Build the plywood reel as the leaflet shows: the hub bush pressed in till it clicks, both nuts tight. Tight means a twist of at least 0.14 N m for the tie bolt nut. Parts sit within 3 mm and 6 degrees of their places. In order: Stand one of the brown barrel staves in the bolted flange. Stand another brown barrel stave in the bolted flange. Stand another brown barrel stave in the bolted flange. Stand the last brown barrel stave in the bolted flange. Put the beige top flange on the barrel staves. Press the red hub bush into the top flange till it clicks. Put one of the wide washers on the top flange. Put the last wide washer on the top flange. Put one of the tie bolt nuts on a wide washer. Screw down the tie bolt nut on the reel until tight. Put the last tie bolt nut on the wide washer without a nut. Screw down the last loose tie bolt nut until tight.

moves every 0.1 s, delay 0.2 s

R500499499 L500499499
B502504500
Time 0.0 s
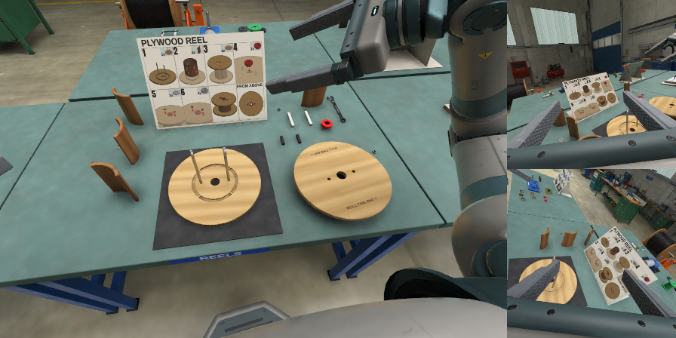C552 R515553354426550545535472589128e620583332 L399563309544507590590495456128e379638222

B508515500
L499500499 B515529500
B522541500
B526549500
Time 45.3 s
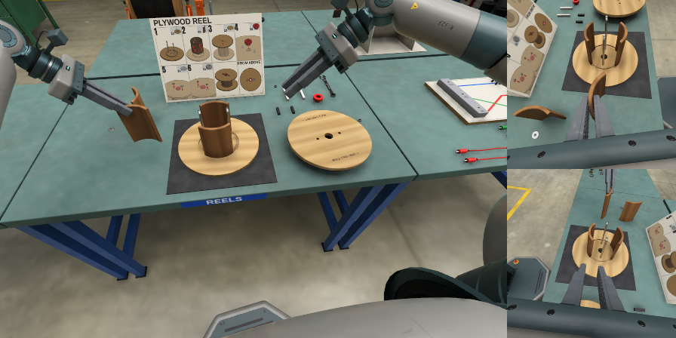C552 R524589383431572492490501599024e630551329 L414605384554580525543500410011e371587290

L523495497501474499500
L523497497500474499500
L523499497500474499500
L523501497500475498500
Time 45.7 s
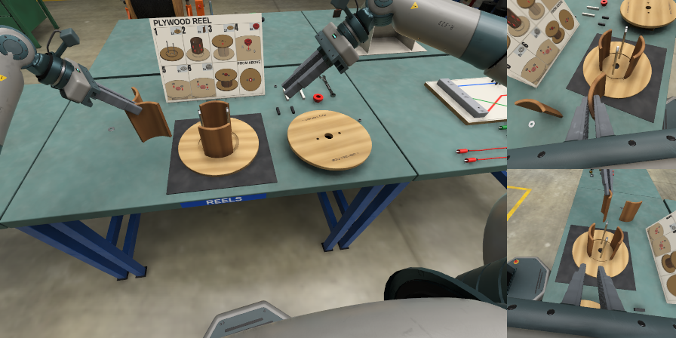C552 R524589383431572492490501599024e630551329 L421604384546579540566500425011e370593286

L523502498501475499500
L522502498501475499500
L522503498501474499500
L522503498501474499500
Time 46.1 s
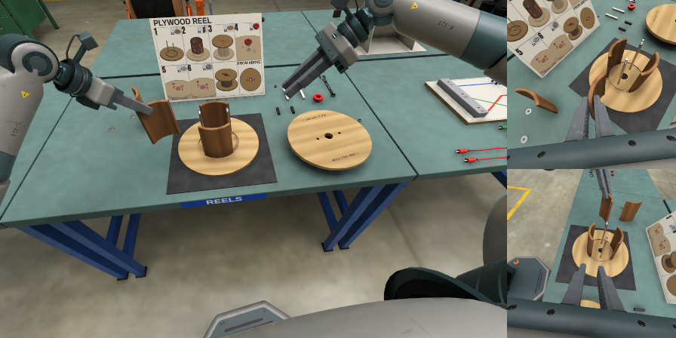C552 R524589383431572492490501599024e630551329 L428605384534579551584499446011e372597285

L522504497500474499500
L521504498501474499500
L521505498500474499500
L520505498501474500500e527505520
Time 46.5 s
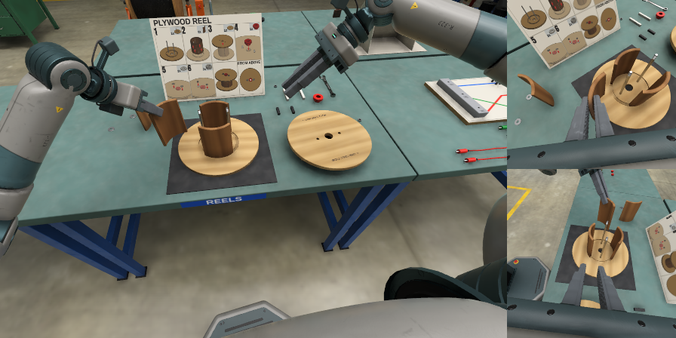C552 R524589383431572492490501599024e630551329 L435606383519579559596499471011e378600289

L521505498500474500500e525498522
L520505498501474500500e522491523
L520505498501474500500e523487525
L520505498501474500500e524484526
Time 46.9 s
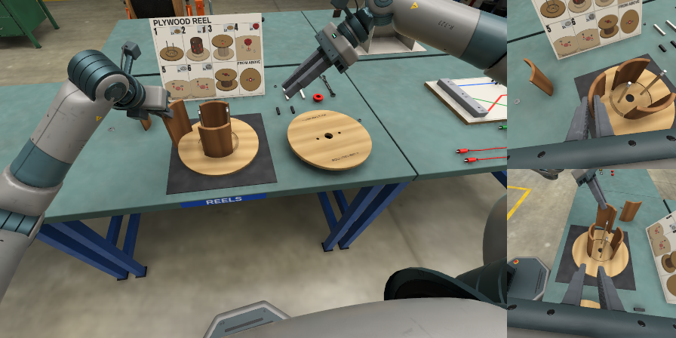C552 R524589383431572492490501599024e630551329 L441608383502578562600499498011e385601295

L520506498501474500500e527483527
L520506499501474500500e530482528
L520506499501474500500e532482527
L519505499500476500500e533482526
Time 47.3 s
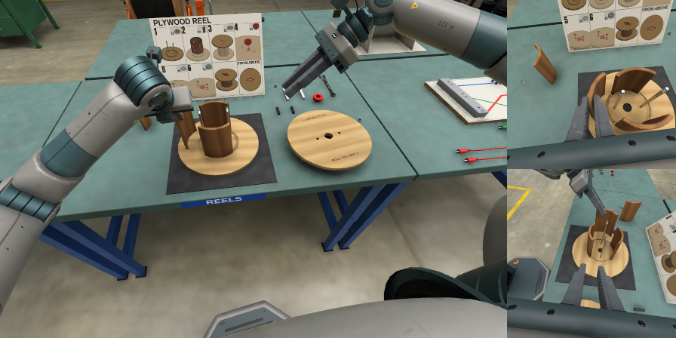C552 R524589383431572492490501599024e630551329 L448610383485578561597499526011e393596303

L513503498500482500500e525486519
L507501498
hold
hold
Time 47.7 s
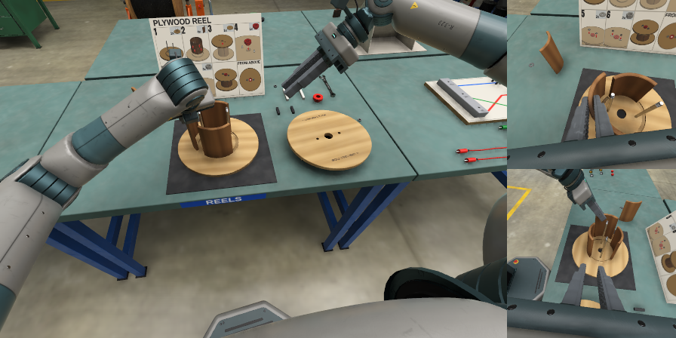C552 R523589383431572492490501599024e630551329 L452612383472578556589499546011e401591309

hold
hold
L505501499501500500500e503498502
L510503500e506496504
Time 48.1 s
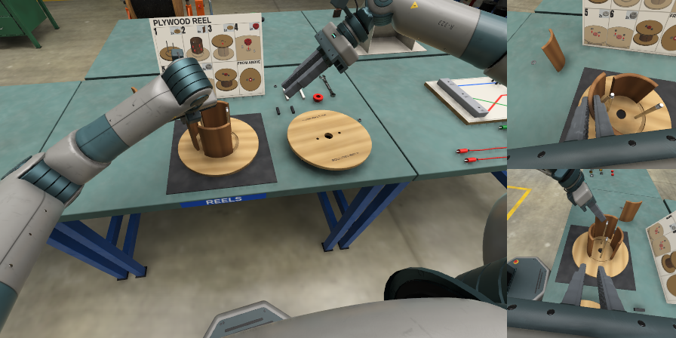C552 R523589383431572492490501599024e630551329 L453612383471578556588499547011e402591310

L513505500e506492506
L511505500e505491506
L507505499e501491504
L503505499e498493502
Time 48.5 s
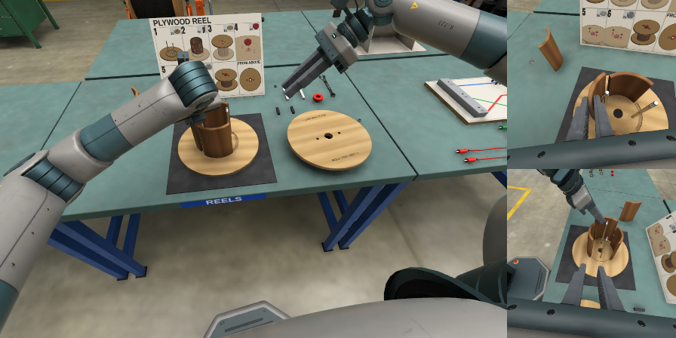C552 R524589383431572492490501599024e630551329 L456614383471577556588498547011e403589311

L501504499e497491502
L500504499e496491502
L500503497e496490502
L499502495e495489502
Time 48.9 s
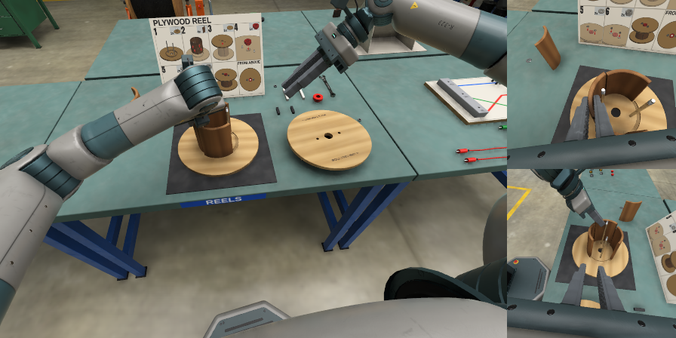C552 R524589383431572492490501599024e630551329 L457615384471577557588498547011e402587312

L499501495499500499500e496489502
L499502495e496489502
L499503498496500499500e498488503
L499501502496500499500e500484505
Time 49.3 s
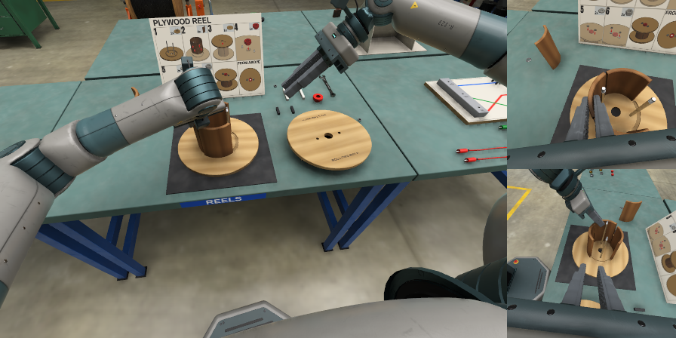C552 R524589383431572492490501599024e630551329 L457616383471578556588498547011e400583312

L500500503e500484505
L500499503e500486504
L500500501e499487503
L500500500e498488502
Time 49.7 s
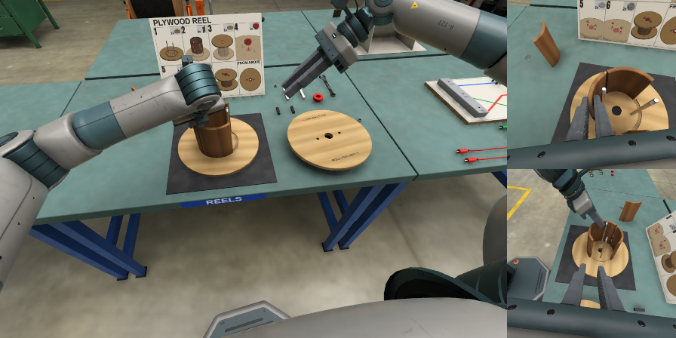C552 R524589383431572492490501599024e630551329 L457617384472580553588500547011e400579313

hold
hold
hold
hold
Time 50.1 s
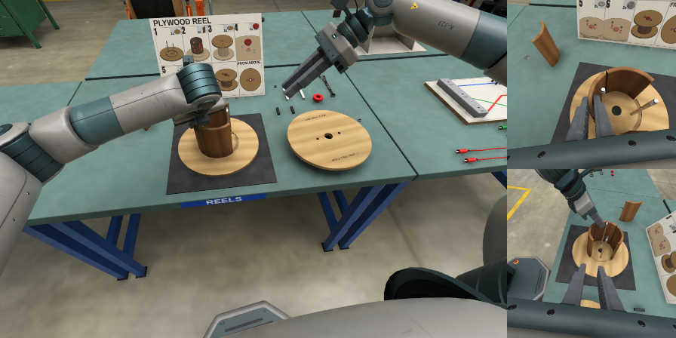C552 R524589383431572492490501599024e630551329 L457617384472580553588500547011e399576314

L498499499501500500515e498497500
L496499499501500500513e496493500
Le496493500
L498497498
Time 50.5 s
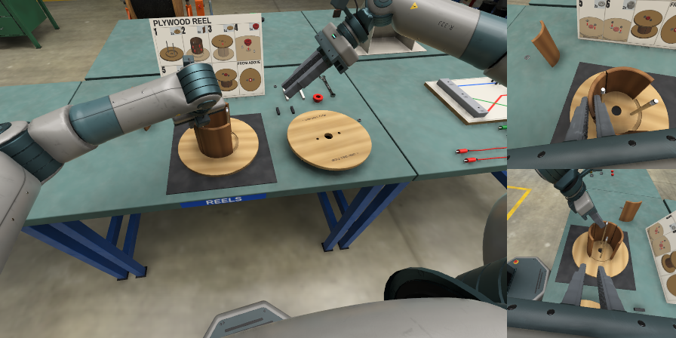C552 R524589383431572492490501599024e630551329 L457617384471580553588500547024e399575314

L501488495e497485502
L503478490e499472505
L506467486e497456506
L507461484e498446506
